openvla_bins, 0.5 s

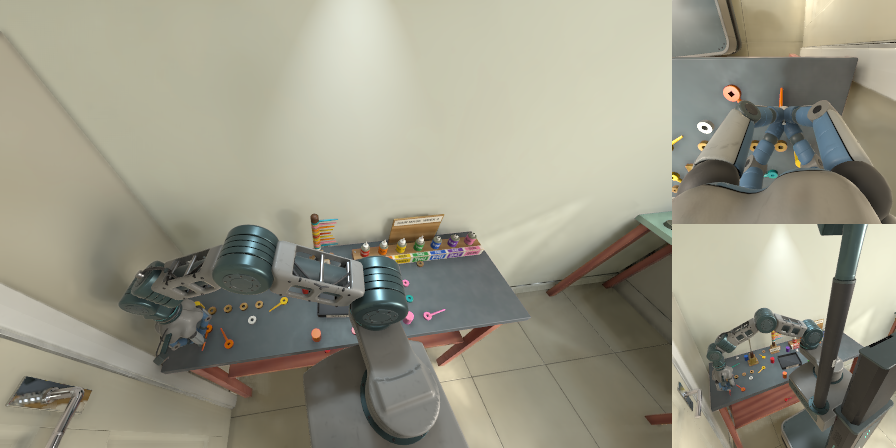R -412 329 702, -1 68 73, -79 -45 41, 2, tips 0 -11 156, 11 0 156, 0 10 157, -10 0 157. Base. Camera 789, 0 -68 -73

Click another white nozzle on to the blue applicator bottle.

211 87 143 128 128 128 0 128 131 127 124 127 124 128 123 124 132 127 125 128 128 128
